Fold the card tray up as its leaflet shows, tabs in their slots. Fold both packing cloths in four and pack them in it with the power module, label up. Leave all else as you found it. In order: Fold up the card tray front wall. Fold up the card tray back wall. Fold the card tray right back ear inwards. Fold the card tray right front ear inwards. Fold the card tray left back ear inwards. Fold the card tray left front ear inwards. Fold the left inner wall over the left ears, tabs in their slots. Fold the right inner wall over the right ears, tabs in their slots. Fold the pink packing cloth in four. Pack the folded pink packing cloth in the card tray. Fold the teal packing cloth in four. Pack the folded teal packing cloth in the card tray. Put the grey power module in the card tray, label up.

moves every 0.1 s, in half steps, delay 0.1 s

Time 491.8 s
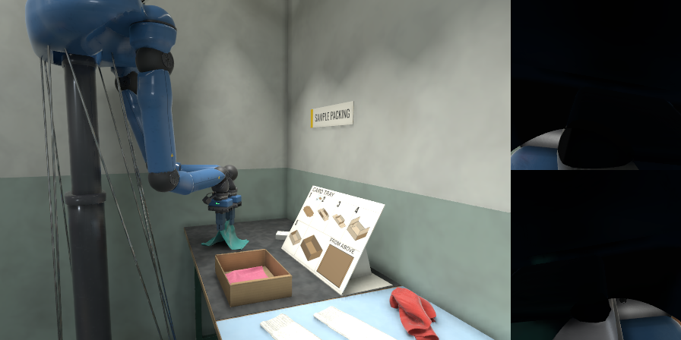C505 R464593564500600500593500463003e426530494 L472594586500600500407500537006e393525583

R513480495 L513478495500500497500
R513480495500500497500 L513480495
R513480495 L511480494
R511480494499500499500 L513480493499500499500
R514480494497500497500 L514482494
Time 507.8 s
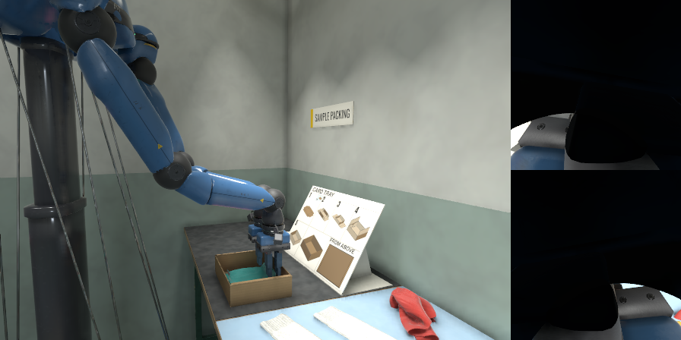C505 R515604476500600499596500529019e447519441 L508604499500600500404500471019e433522519

R500472500 L500472500
R498472499 L498470499
R498478499 L498476499
R498490499
hold
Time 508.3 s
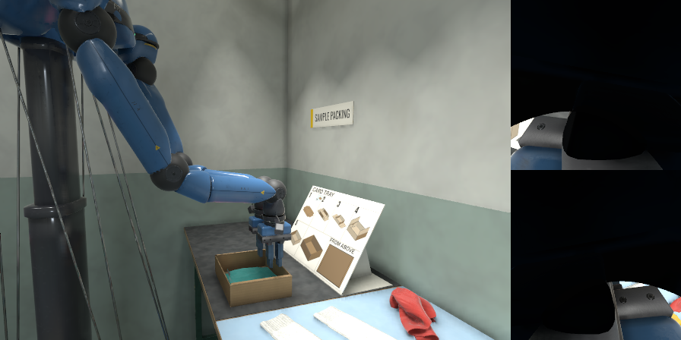C505 R515597476500600500596500529019e446520440 L508597499501600500404500471019e432522519

hold
hold
hold
R499480489500500500503 L494480511500500500503
R500462479500500500506 L491462522500500500506
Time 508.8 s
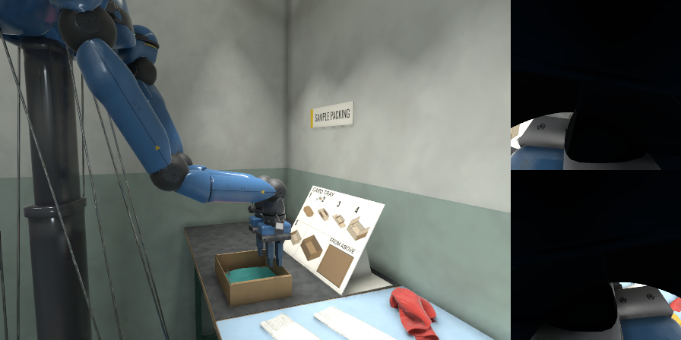C505 R515597476500600499596500529019e446520440 L508597499500600500404500471019e432522519

R501456477 L490456526
R500456475500500500511 L490458532500498500513
R497456463501502496500 L498460554498488499500
R494454452502504492509 L502462578497478497507
R492454447501506490500 L507462590495474494500
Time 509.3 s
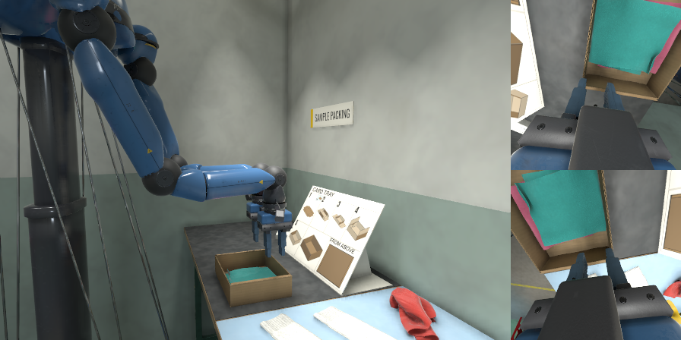C505 R515584467502600500596497528040e439524434 L506585510501600498406501465039e426525525

R491454449502506488508 L506462592495474494507
R491452449502506488500 L506462592497474497500
R492452447501506490509 L507462590497474497507
R492454447501506490500 L509462591495472494500
R492454447501506490509 L509462591495472494507
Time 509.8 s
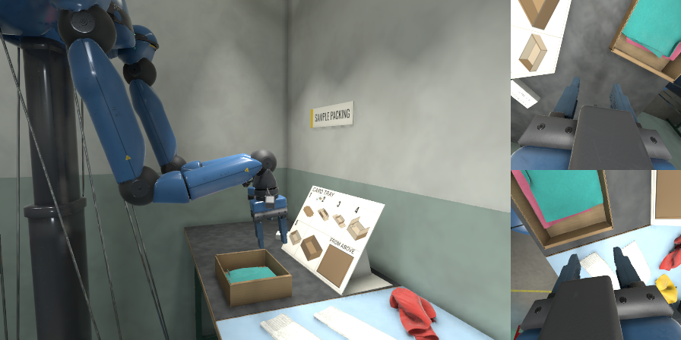C505 R513572454512599502597487523059e430527428 L508575534506600495417502445053e425525531

R492454447501506490500 L507462590497474495500
R492454447501506490508 L510464589497474495505
R491452449502504488500 L522474583495472494500
R491452449502504488509 L537484575495472494506
R494454448501506490500 L544490573497474497500
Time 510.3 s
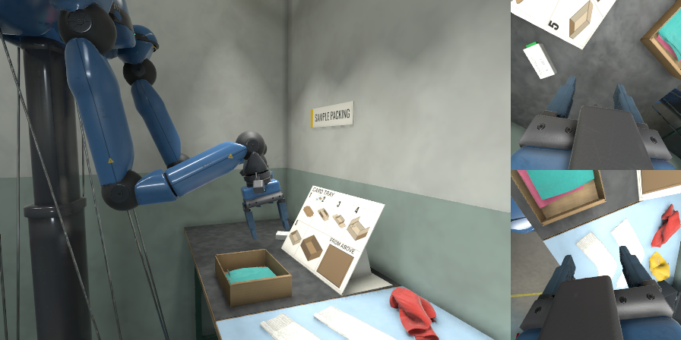C505 R510558438524597503595475517083e421529423 L513566560514599493437503423071e431522540

R494454448503506490509 L546490573497474495505
R492454447503506490500 L545490571495474494500
R492456451501506490500 L542490572495472494506
R495472471500504494500 L542488572495472494500
L542488572495474494506
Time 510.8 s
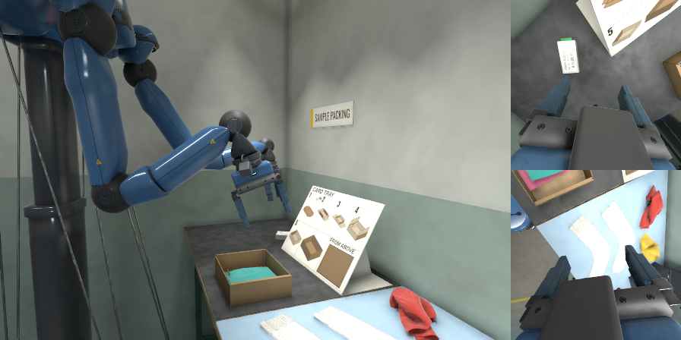C505 R508546425533594504594467512094e418529422 L524563578519598493456502410082e441516549

L544488573495474494500
L541490568497474495500
L525494541499484496500
hold
L498498499
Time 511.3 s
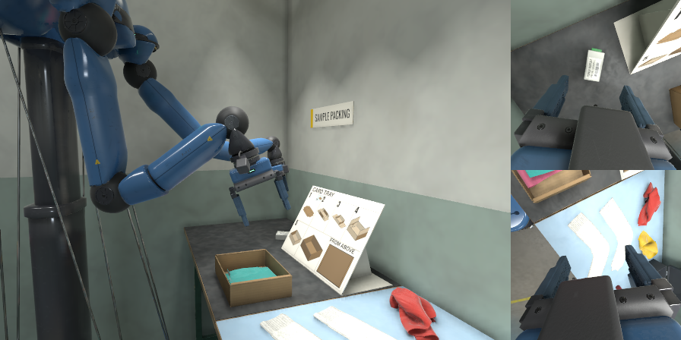C505 R508545424534594504593466511094e418529421 L535561596525597494478500403088e450506559

hold
hold
hold
R500502500 L500504500
R500512500e500512500 L500514500e500512500
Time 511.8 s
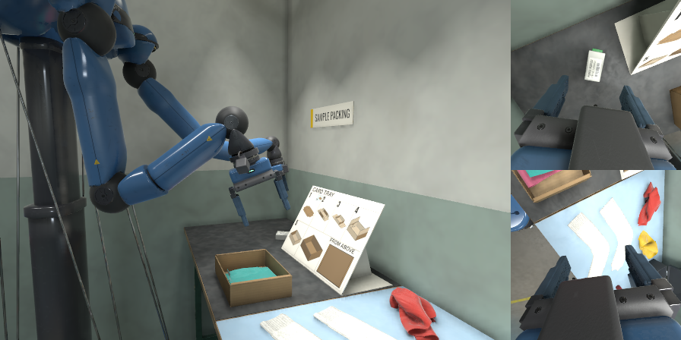C505 R508545424534594504593466511094e418529421 L534561596526596494478500403088e450506559

R500526500e500528500 L500526500e502528501
R500538500e500540500 L500536500e502538501
R500546500e496542501 L500546500e500540500
R500550500e494540500 L500550500e500540500
R500544500e496540501 L500544500e500538500
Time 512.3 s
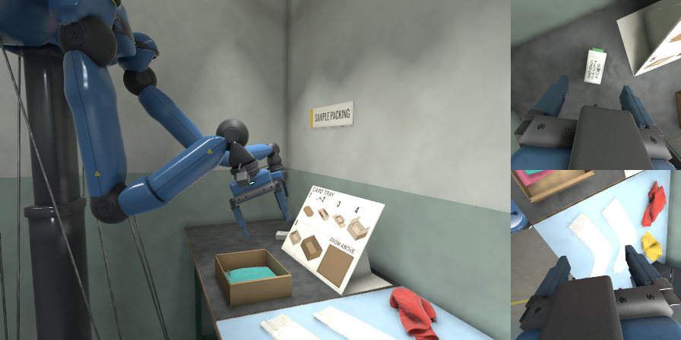C505 R508555424534594504593466511094e417539421 L534571596526597494477500403088e450516559

R500538500e498540499 L500538500e500538500
R498534499e500540500 L498534499e500540500
R498534499e500540500 L498534499e500540500
R500540500e500540500 L500540500e500540500
R500540500e500540500 L500540500e502540501
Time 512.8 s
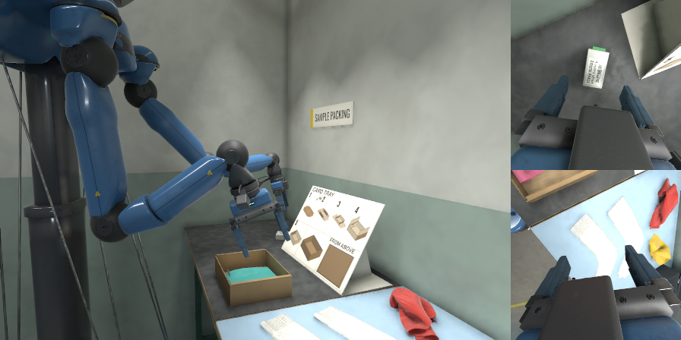C505 R508566424534594504593466511094e417550421 L534582596526597494477500403088e450527559

R500538500e500540500 L500538500e500540500
R500536500e500540500 L500536500e500540500
R500538500e500540500 L498538499e500540500
R500532500e502540501 L498532499e500540500
R500522500e506534500 L500522500e502534501
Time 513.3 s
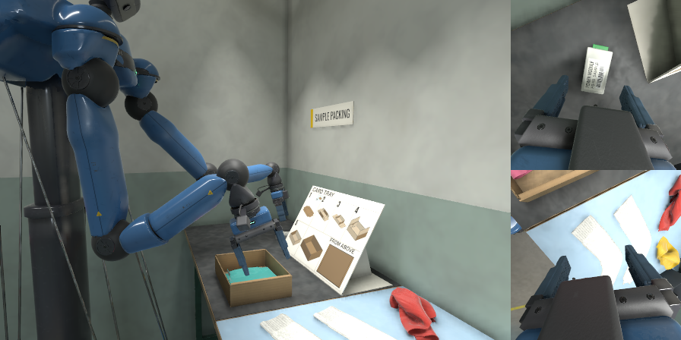C505 R508577424534594504593466511094e418561421 L534593596525597494477500403088e450538559

hold
hold
hold
hold
hold
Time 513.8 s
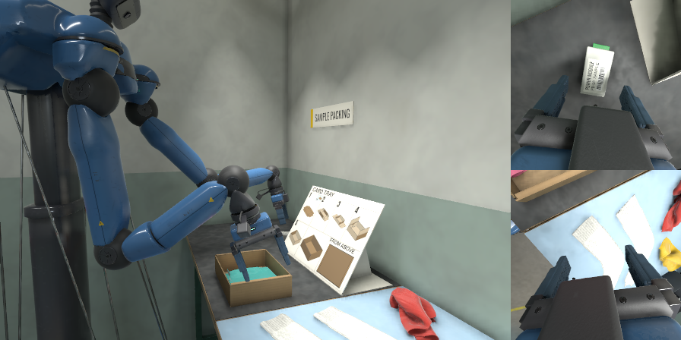C505 R508579424534594504593466511094e418563421 L534595596526597494477500403088e450540559

L503520497
L508540494
L509546492499500502500
L508542494499500502497
L507536498
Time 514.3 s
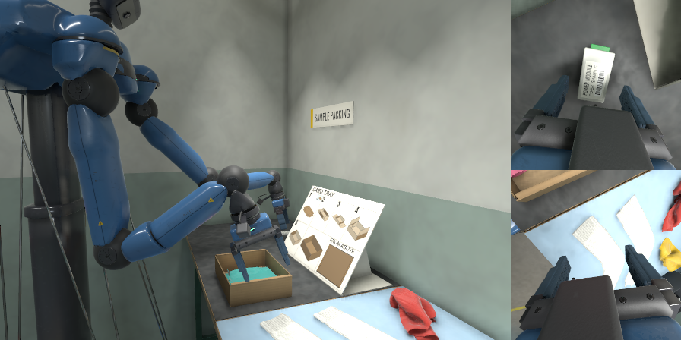C505 R508579424534594504593466511094e418563421 L536603595525597494477500403088e452538559

L505528497
L507524498501500498496
L506524500
L506524500500500500496
L507522498
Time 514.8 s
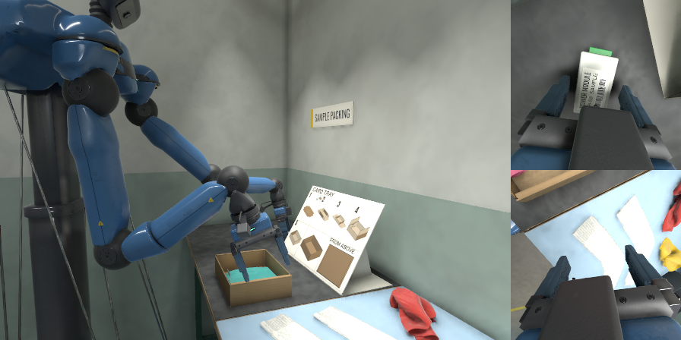C505 R508579424534594504593466511094e418563421 L538611594525597494477500403080e456534561

L503512499
L501504498
hold
L500498500500500500496
hold
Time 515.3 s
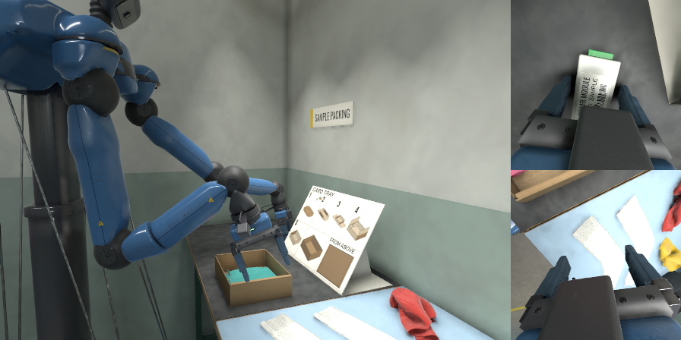C505 R508579424534594504593466511094e418563421 L539613594525597494477500403076e457533561

L500500500500500500496
hold
L500500500500500500496
hold
L498498499500500500496
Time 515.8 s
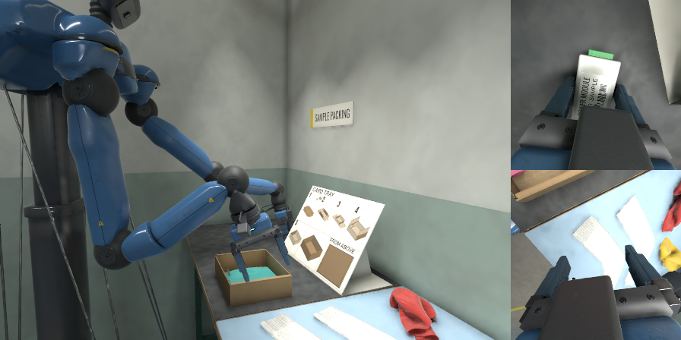C505 R508579424534594504593466511094e418563421 L539613594525597494477500403068e457533561

hold
L500500500500500500496
L500500500
L500500500500500500496
hold
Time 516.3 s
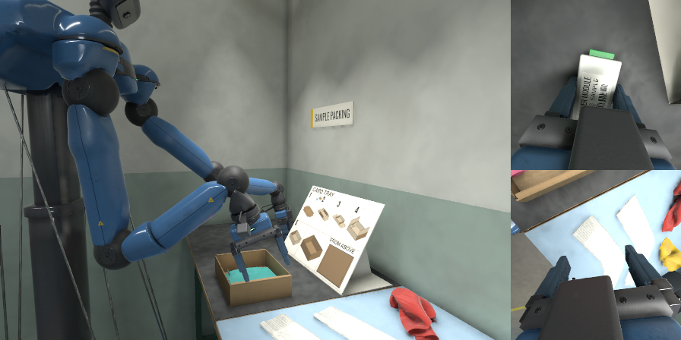C505 R508579424534594504593466511094e418563421 L539613594525597494477500403060e457533561

L500500500500500500496
hold
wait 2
L496486499
L494472500
L494466500
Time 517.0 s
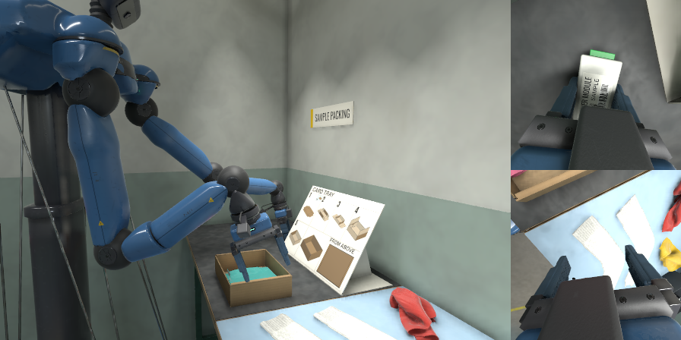C505 R508579424534594504593466511094e418563421 L538610594525597494477500403058e455535560

L490466499
L466464489500506500500
L440462479500510500500
L425460472500512500500
L423458471500512500500
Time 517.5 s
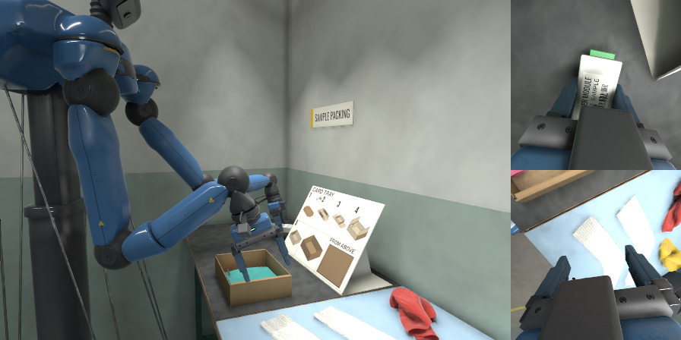C505 R508579424534594504593466511094e418563421 L529602591525597493473500404058e446544556

L423458471500512500500
L424460469499514502500
L435468448497518501500
L446476424498522499500
L453480412500526500500
